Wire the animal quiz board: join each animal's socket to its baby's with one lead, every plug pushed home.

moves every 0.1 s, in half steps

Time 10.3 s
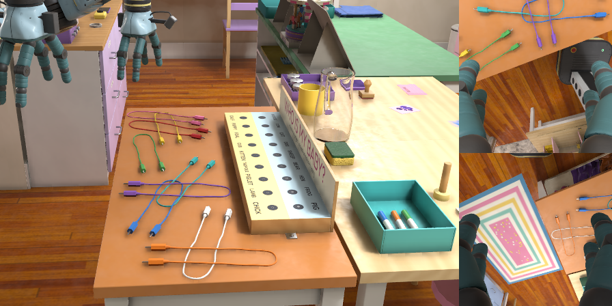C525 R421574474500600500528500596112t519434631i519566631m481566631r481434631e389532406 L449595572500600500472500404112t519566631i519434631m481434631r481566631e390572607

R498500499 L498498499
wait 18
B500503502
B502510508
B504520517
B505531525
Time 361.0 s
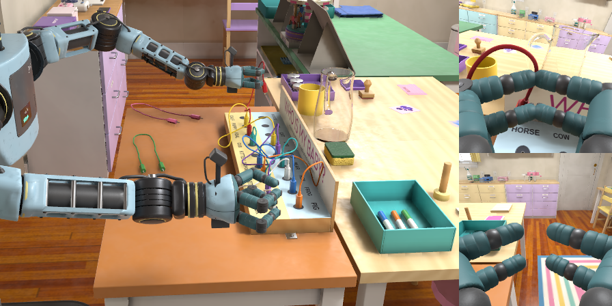C525 R526617460599500510510500401019t519482609i519518609m481518609r481482609e399599434 L530630672599503515516489402000t519505609i519494609m481495606r481505606e405598673

L498588501534514495500
L498576499518508497500
hold
hold
hold
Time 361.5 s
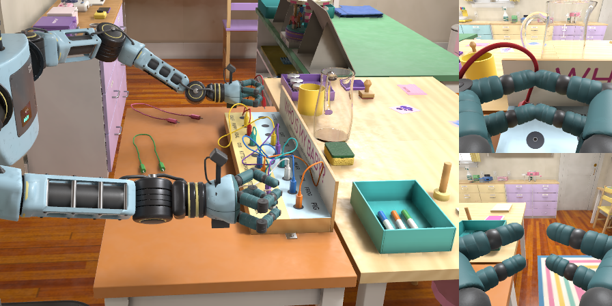C525 R526617460599500510510500401019t519482609i519518609m481518609r481482609e399599434 L530642672599500511511500401000t519505609i519494609m481495606r481505606e408605671

hold
hold
hold
hold
L498498499500502500500
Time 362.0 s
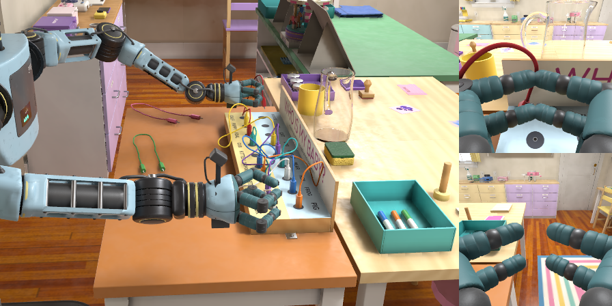C525 R526617460599500510510500401019t519482609i519518609m481518609r481482609e399599434 L530642672599500511511500401000t519505609i519494609m481495606r481505606e408605671

L496498499500510500500
L491500498500522500500
L489500497500530500500
L486502495500532500500e495496503
L485504491500534500500e502496499
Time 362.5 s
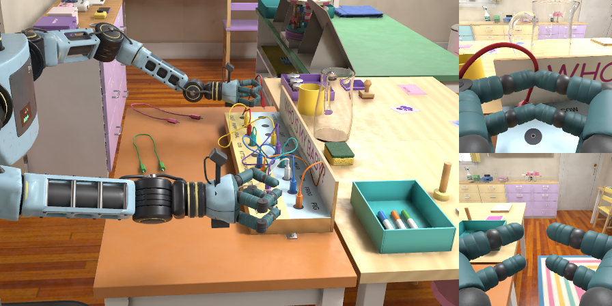C525 R526617460599500510510500401019t519482609i519518609m481518609r481482609e399599434 L529642671600500495495500400000t519505609i519494609m481495606r481505606e406606673

L485504491500534500500e505498497
L484508488500536500500e507506494
L486510487500536500500e510510489
L485512483500536500500e513514486
L485510483501532502500e517514487
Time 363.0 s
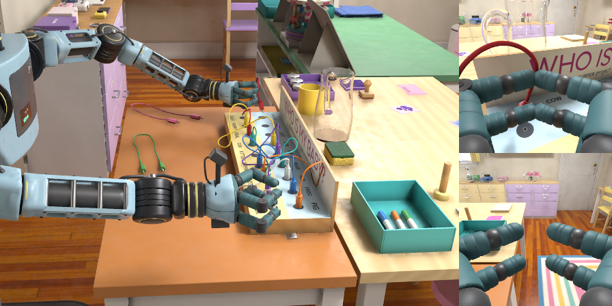C525 R526617460599500510510500401019t519482609i519518609m481518609r481482609e399599434 L526643668596499470470501404000t519505609i519494609m481495606r481505606e407606672

L489508489499524502500e513514488
Le508510492
hold
hold
hold
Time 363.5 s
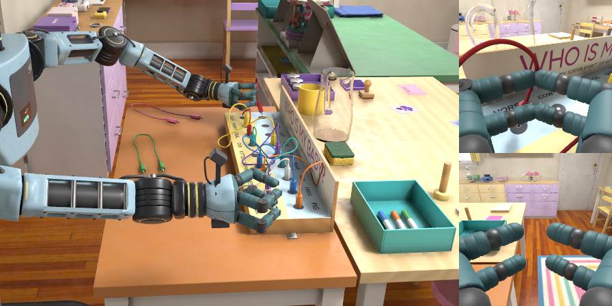C525 R526617460599500510510500401019t519482609i519518609m481518609r481482609e399599434 L525644666593500463463500407000t519505609i519494609m481495606r481505606e408608671

hold
L498502499
L497506497
L497508497
L498508499
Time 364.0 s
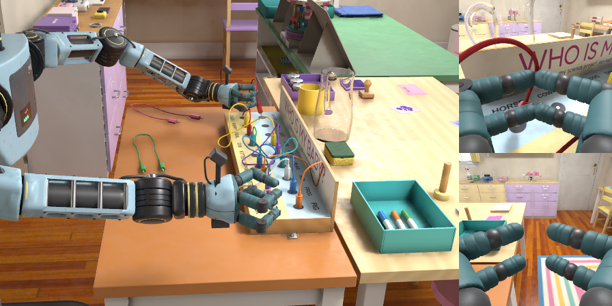C525 R526617460599500510510500401019t519482609i519518609m481518609r481482609e399599434 L525646666593500463463500407000t519505609i519494609m481495606r481505606e408608670

L498508501
L499508502
L503506503
L507504504
L510504506
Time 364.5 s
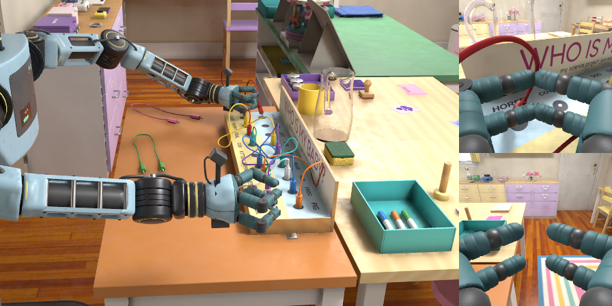C525 R526617460599500510510500401019t519482609i519518609m481518609r481482609e399599434 L526647666593500463463500407000t519505609i519494609m481495606r481505606e410610669

L511504510
hold
hold
hold
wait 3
L498500499
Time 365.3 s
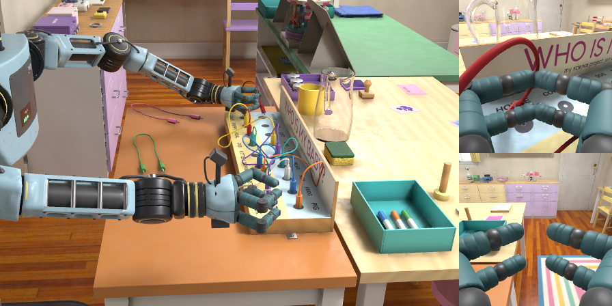C525 R526617460599500510510500401019t519482609i519518609m481518609r481482609e399599434 L527648668593500463463500407000t519505609i519494609m481495606r481505606e412611667

hold
hold
L498498499
L498492501499500502500
L500480500496500507500
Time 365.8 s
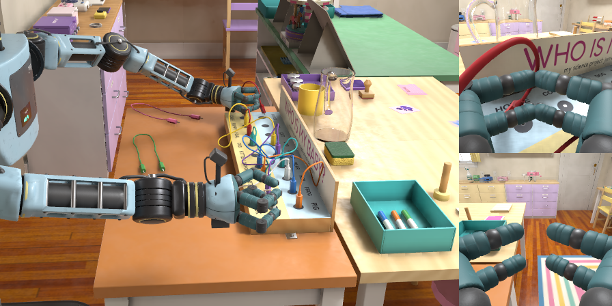C525 R526617460599500510510500401019t519482609i519518609m481518609r481482609e399599434 L527648667593500463463499407000t519505609i519494609m481495606r481505606e412611667

L503472503491500513500
L505468505487500520500
L506472507482500527500e501474504
L508480508480500532500
L508486508480498532500
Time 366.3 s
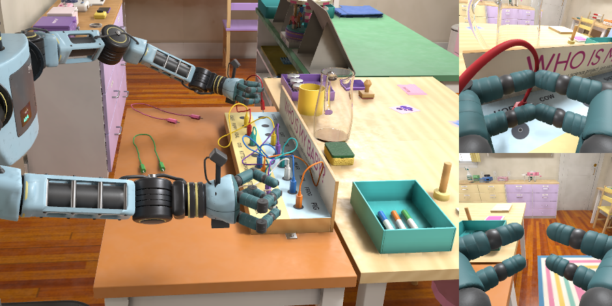C525 R526617460599500510510500401019t519482609i519518609m481518609r481482609e399599434 L529643668592510462463485408000t519505609i519494609m481495606r481505606e411606668

L508492508481498530500
L506494507484498525500
hold
hold
L498500499499500502500
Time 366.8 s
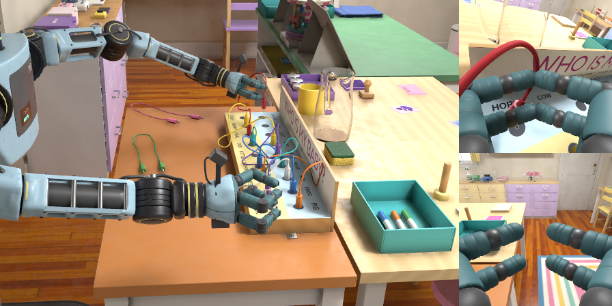C525 R526617460599500510510500401019t519482609i519518609m481518609r481482609e399599434 L530643669590521461468471410000t519505609i519494609m481495606r481505606e414603666

L498500499
hold
hold
hold
L495500489
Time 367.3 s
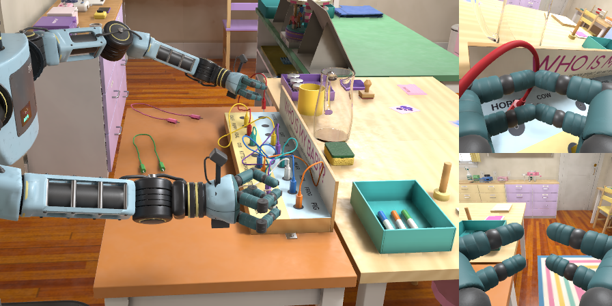C525 R526617460599500510510500401019t519482609i519518609m481518609r481482609e399599434 L530643669590521461468470410000t519505609i519494609m481495606r481505606e414603666

L492504479
L491508473
L489510476
L492508484
hold
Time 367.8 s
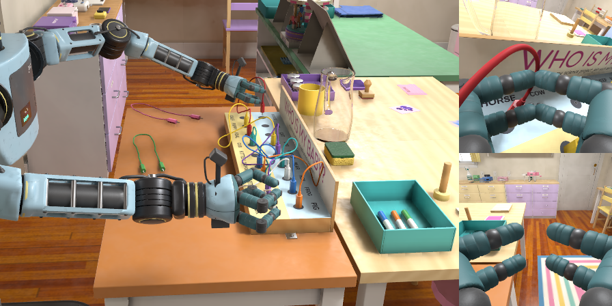C525 R526617460599500510510500401019t519482609i519518609m481518609r481482609e399599434 L529644665590521461468470410000t519505609i519494609m481495606r481505606e412602668

hold
hold
hold
hold
L498500501
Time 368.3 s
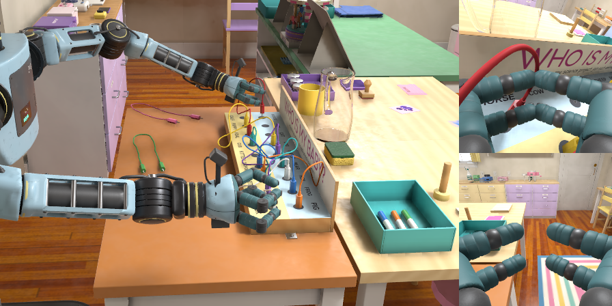C525 R526617460599500510510500401019t519482609i519518609m481518609r481482609e399599434 L529645665590521461468470410000t519505609i519494609m481495606r481505606e412602668

L500502500
L498506501
L499506502
L497506503
L497506505
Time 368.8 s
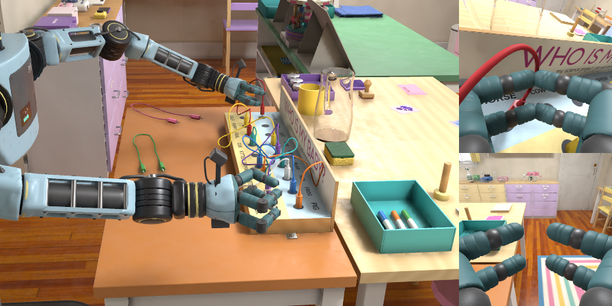C525 R526617460599500510510500401019t519482609i519518609m481518609r481482609e399599434 L529646665590521461468470410000t519505609i519494609m481495606r481505606e413603667

L497504505
L497502505
hold
hold
hold
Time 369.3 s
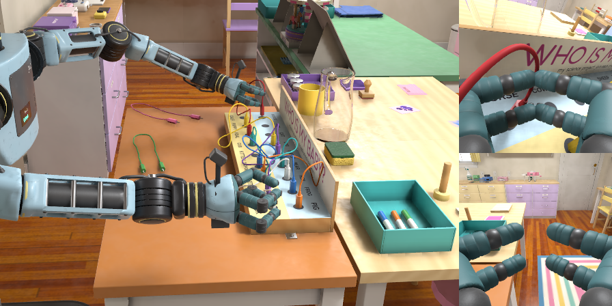C525 R526617460599500510510500401019t519482609i519518609m481518609r481482609e399599434 L529647666590521461468470410000t519505609i519494609m481495606r481505606e413603667

L495498505501500498500
L494498510504500493500
L493498514509498487500
L493500514512498482500
L493500514515498477500
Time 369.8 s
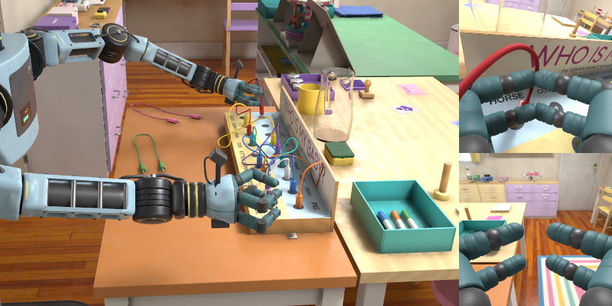C525 R526617460599500510510500401019t519482609i519518609m481518609r481482609e399599434 L529646668591517462467477409000t519505609i519494609m481495606r481505606e412605668

L493500514516498475500
L495500514518498473500
L497500511518496473500
L500500506518498473500
L501498504517498477500
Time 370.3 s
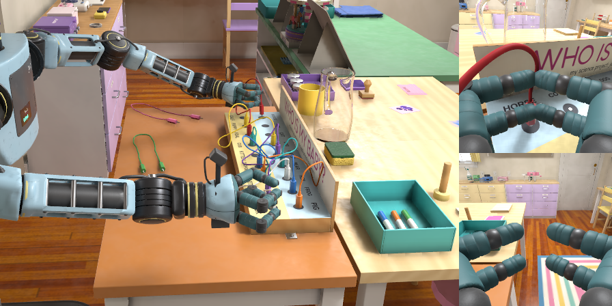C525 R526617460599500510510500401019t519482609i519518609m481518609r481482609e399599434 L529646671594504465466495406000t519505609i519494609m481495606r481505606e411611668

L501498502510498483500
Lt500493495i500511492m500506496r500494496
Lt500495497i500508495m500503499r500497499
Lt500496497i500506496m500501499r500498499
L498500499m500502499
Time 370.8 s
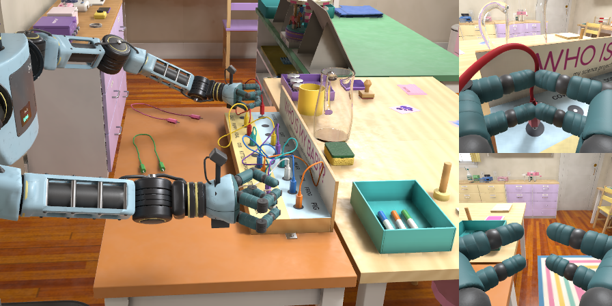C525 R526617460599500510510500401019t519482609i519518609m481518609r481482609e399599434 L529646671594500466466500406000t519505609i519494609m481494607r481506607e412613667

Lt500495497
hold
hold
L500502500t500497497i500505496m500501499r500499499
Lt500503499i500499498m500497501r500504501
L502502501t500509500i500493500m500492502r500509502
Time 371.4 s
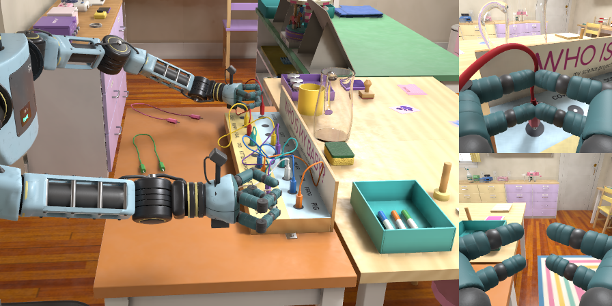C525 R526617460599500510510500401019t519482609i519518609m481518609r481482609e399599434 L529646671594500466466500406000t519506609i519493609m481493607r481507607e412613666

L504502499t500511500i500491500m500490502r500510502
L506500498i500491501m500491502r500509502
L508500498i500495500m500493501r500505501
L507498496t500501500r500502500
Lm500499500
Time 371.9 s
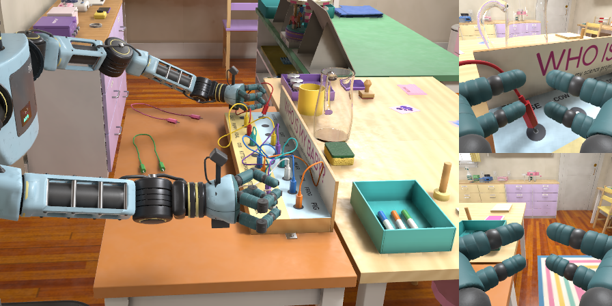C525 R526617460599500510510500401019t519482609i519518609m481518609r481482609e399599434 L531647671594500466466500406017t519517609i519484609m481482609r481517609e414615664

Lm500501500
Lm500502500
hold
hold
hold
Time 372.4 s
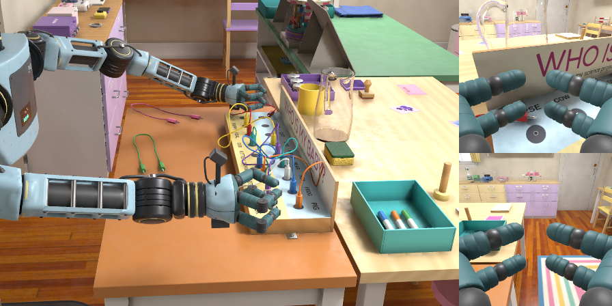C525 R526617460599500510510500401019t519482609i519518609m481518609r481482609e399599434 L531647670594500466466500406017t519517609i519484609m481483609r481517609e414615663

L498496501501498502500t500501500i500499500m500499500r500501500
L502490506501484512500t500509501i500491501m500491501r500509501
L505484509500470523500
L507482513500458531500t500507500m500493500r500507500
L508486506499454535500r500503500e462492535
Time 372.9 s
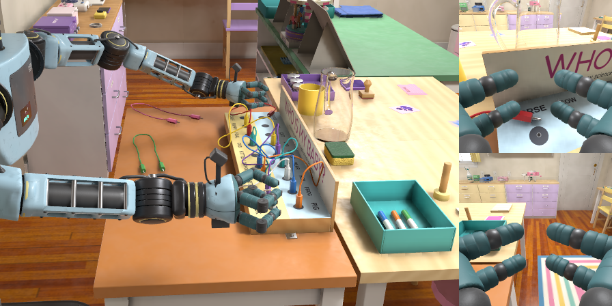C525 R526617460599500510510500401019t519482609i519518609m481518609r481482609e399599434 L532646672597506476476498403031t519524610i519477610m481477610r481524610e410610669

L508494498500462533500e467538517
L505498495499472527500e475574500
L499500504500476523500
L498500515501476518500
L501504520499470521500
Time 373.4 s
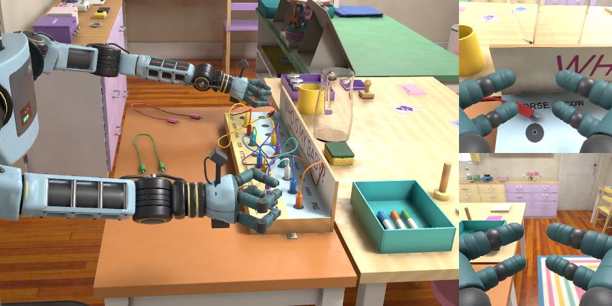C525 R526617460599500510510500401019t519482609i519518609m481518609r481482609e399599434 L534646672596527499500495400034t519525609i519475610m481475610r481525610e405621670

L508510521500462525500
L511520518500454531500
L513526517499450535500
L511524511499458529500
hold
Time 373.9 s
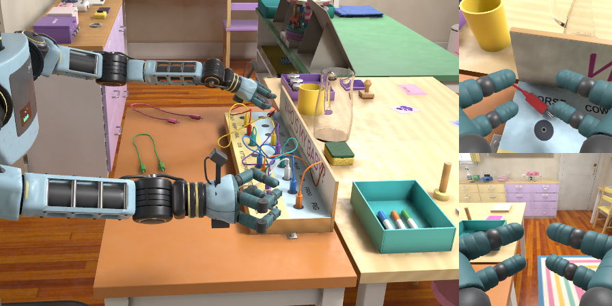C525 R526617460599500510510500401019t519482609i519518609m481518609r481482609e399599434 L536651677584547526530499405034t519525609i519475610m481475610r481525610e413624661

hold
hold
L496498501500498500500
L498498501
hold
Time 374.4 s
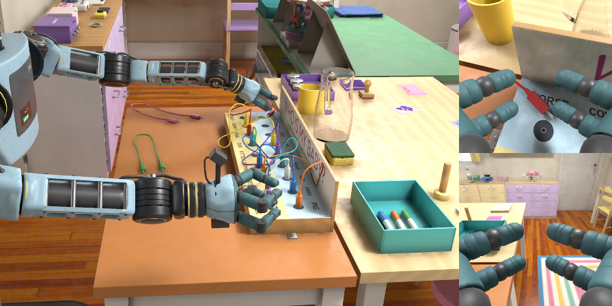C525 R526617460599500510510500401019t519482609i519518609m481518609r481482609e399599434 L536652677581550531536500407034t519525609i519475610m481475610r481525610e415623659

L500502500
L507514496
L514528492
L513536493
L505534497
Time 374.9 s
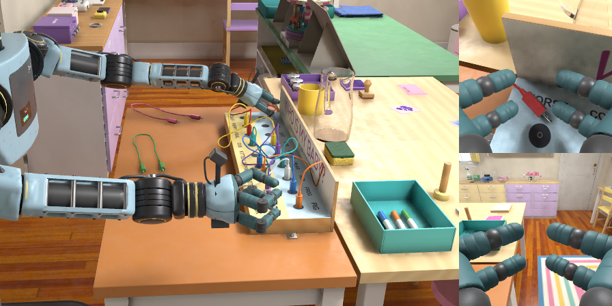C525 R526617460599500510510500401019t519482609i519518609m481518609r481482609e399599434 L538654677581550531536500407034t519525609i519475610m481475610r481525610e417624656

L492524500
L481512505
L475504509
L472500512
L474500513
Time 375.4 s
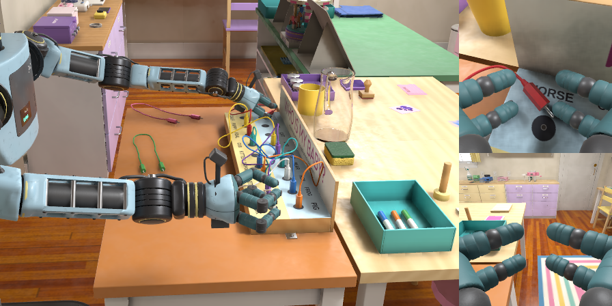C525 R526617460599500510510500401019t519482609i519518609m481518609r481482609e399599434 L536658677581550531536500407034t519525609i519475610m481475610r481525610e414626658

L476500517
L480500520e485508512
L482500519
hold
L492500508
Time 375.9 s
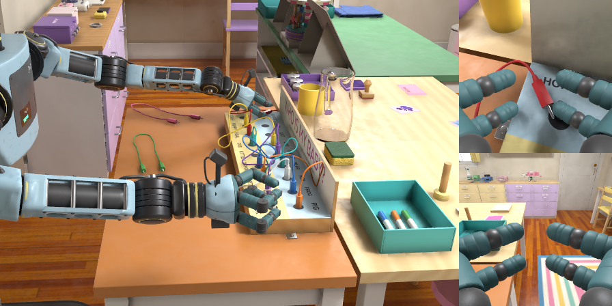C525 R526617460599500510510500401019t519482609i519518609m481518609r481482609e399599434 L532658680581550531536500407034t519525609i519475610m481475610r481526610e411627662

hold
hold
hold
L498500499t500499500m500501500r500499500
L497500497t500498499i500503499m500503499r500497499
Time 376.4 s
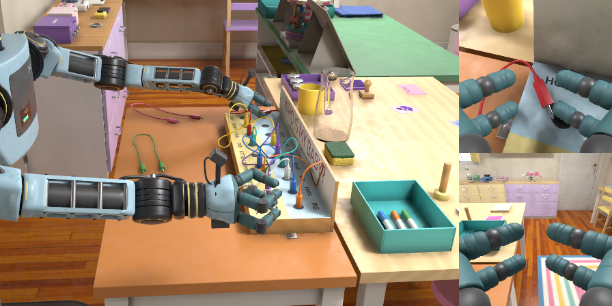C525 R526617460599500510510500401019t519482609i519518609m481518609r481482609e399599434 L532658681581550531536500407034t519525609i519475610m481475610r481525610e411627662

Lt500495498i500506497m500507497r500493497
L495500497t500493496i500510494m500511494r500489494
Lt500492496i500511494m500511494r500489494
Lt500493498i500509496m500509496r500491496
L498498501t500494498i500506498m500506498r500494498
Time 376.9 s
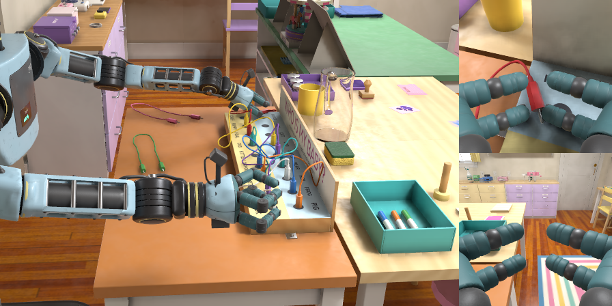C525 R526617460599500510510500401019t519482609i519518609m481518609r481482609e399599434 L532658680581550531536500407015t519517607i519486604m481487604r481514604e410627662

Lt500498502i500499505m500498505r500501505
Lt500501501i500498504m500498504r500502504
Lt500499500i500502501m500501501r500498501
L498502501t500500501i500498502m500498502r500501502
L498504501m500498502
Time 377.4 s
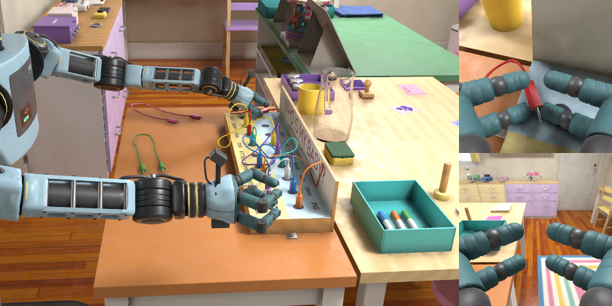C525 R526617460599500510510500401019t519482609i519518609m481518609r481482609e399599434 L532658680581550531536500407011t519514607i519487607m481487607r481513607e410627662

Lr500503502
L498506501
L498506501t500496501i500504501m500504502r500497502
Lm500504501r500496501
Lt500495500i500505500m500504501r500496501
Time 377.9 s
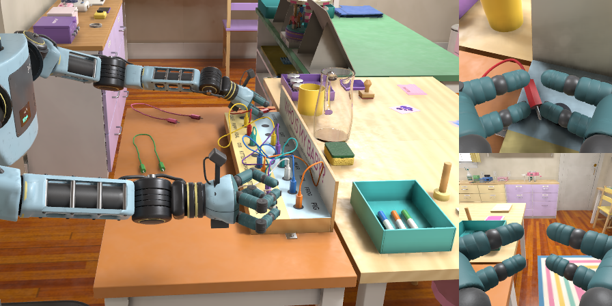C525 R526616460599500510510500401019t519482609i519518609m481518609r481482609e399599434 L531658680581550531536500407009t519512609i519487609m481488609r481512609e410627662

Lt500495500i500505500m500500501r500501500
Lt500495500i500505500m500499500r500501500
Lt500495500i500505500
Lt500500499i500500499m500501500r500499500
Lt500499499i500502498m500504499r500497499
Lt500500498i500501498m500503499r500498499
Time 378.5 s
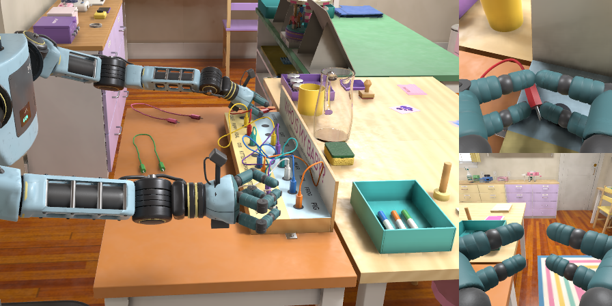C525 R526617460599500510510500401019t519482609i519518609m481518609r481482609e399599434 L532658680581550531536500407000t519507609i519492609m481488608r481512608e410627662

L498504501t500497498i500504497m500506497r500494497
L498502501t500496496i500507494m500509494r500491494
L498500501t500497497i500506495m500508495r500492495
Lt500499500i500501500m500502500r500498500
L499496502t500501501i500500501m500501500r500499500
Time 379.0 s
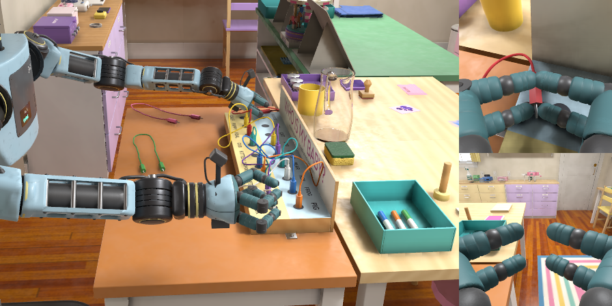C525 R526617460599500510510500401019t519482609i519518609m481518609r481482609e399599434 L532659680581550531536500407000t519506607i519494607m481491608r481510608e410627662

L496494501i500499501
L494488500
L491484496i500501499
L486478495t500498499i500503498m500503499r500497499
L487480497t500495497i500507495m500506496r500493496
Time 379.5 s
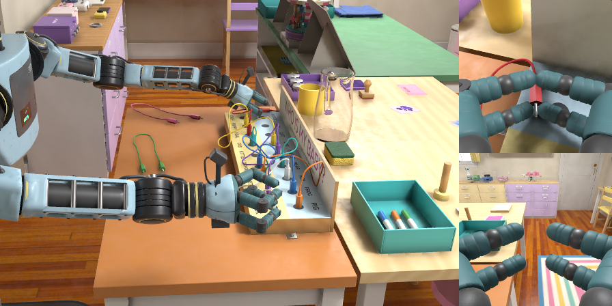C525 R526617460599500510510500401019t519482609i519518609m481518609r481482609e399599434 L531657680581550531536500407000t519507608i519493608m481491608r481510608e409627663

Lt500494496i500509494m500509494r500491494
L494494500t500497499i500504498m500505497r500495497
Lt500501500i500499500m500501499r500499499
hold
Lt500501500
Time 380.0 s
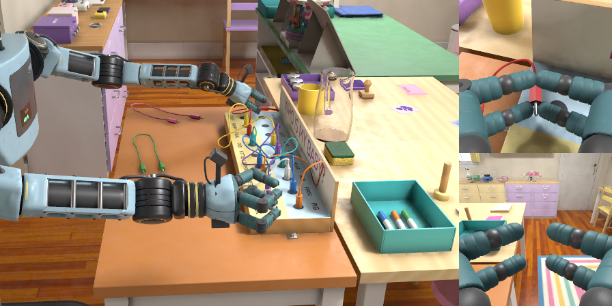C525 R526617460599500510510500401019t519482609i519518609m481518609r481482609e399599434 L530655679581550531536500407000t519506608i519493608m481491608r481510608e408627664

hold
Lt500499499i500503498m500503498r500497498
L498498501t500496497i500506495m500507495r500493495
L492486500t500494496i500508494m500509494r500491494
L481470499t500497499i500504498m500505497r500495497
L464460497t500501501i500499501m500501499r500499499
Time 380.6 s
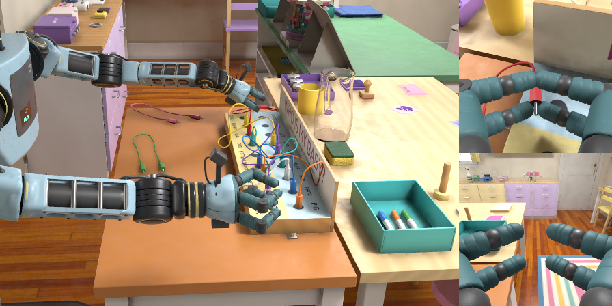C525 R526617460599500510510500401019t519482609i519518609m481518609r481482609e399599434 L528652679581550531536500407000t519506608i519494607m481491608r481510608e407626665

L449458495
L430464492t500501500i500499500m500501499
L415472492
L402482489497498505500t500499499i500502499m500502499r500497499
L393492487496498509500t500496497i500505496m500506496r500494496
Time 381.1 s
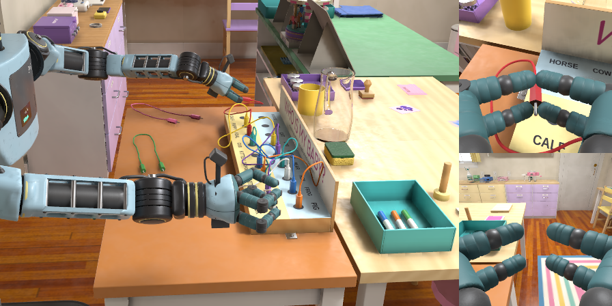C525 R526617460599500510510500401019t519482609i519518609m481518609r481482609e399599434 L513646678580551531536500407000t519507608i519493608m481490608r481510608e395624675

L386504483495496512500t500494496i500508494m500509494r500491494
L381514480493496514500t500496497i500506496m500507495r500493495
L382528476493496514500t500500501i500501500m500503498r500497498
L385542473493496514500t500502501i500499501m500501499r500499499
L394558468494496516500
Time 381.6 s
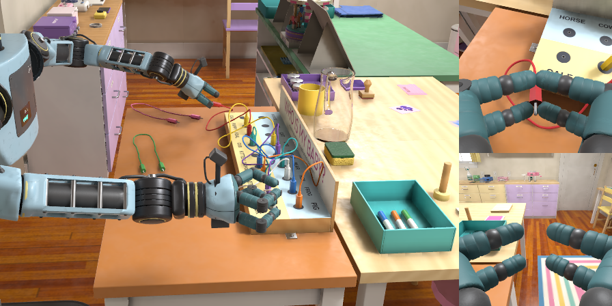C525 R526616460599500510510500401019t519482609i519518609m481518609r481482609e399599434 L490651673575558531539500408000t519507608i519493608m481490608r481510608e378616683

L402566466492494517500i500499500
L413568467492494517500t500499499i500501499m500502498r500498498
L424566471491494515500t500496497i500505496m500506496r500494496
L438558475493496514500t500494496i500508494m500509494r500491494
L452552482493496514500t500496497i500506496m500507495r500493495
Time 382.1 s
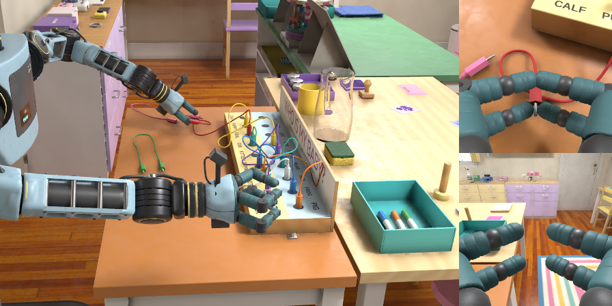C525 R526617460599500510510500401019t519482609i519518609m481518609r481482609e399599435 L473664667567567531542500409000t519506607i519494607m481491608r481510608e370611685

L465540486495496514500t500500501i500501500m500503498r500497498
L475530490495496512500t500502501i500498501m500501499r500499499
hold
L491508496
Lt500499499i500501499m500502498r500498498
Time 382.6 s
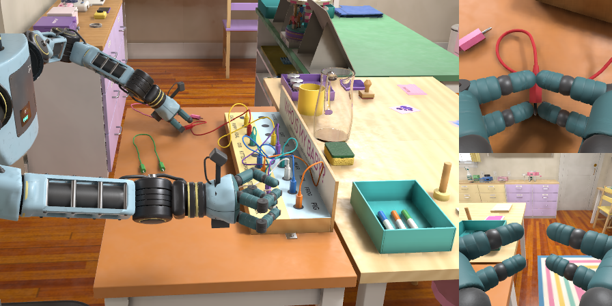C525 R526617460599500510510500401019t519482609i519518609m481518609r481482609e399599435 L470669666563572530544500410000t519508608i519493608m481490608r481510608e370612685

Lt500496497i500505496m500506496r500494496
Lt500494496i500508494m500509494r500491494
Lt500495497
Lt500499500i500503499m500505497r500495497
Lt500502501i500498501m500501499r500499499
L500500500t500502501
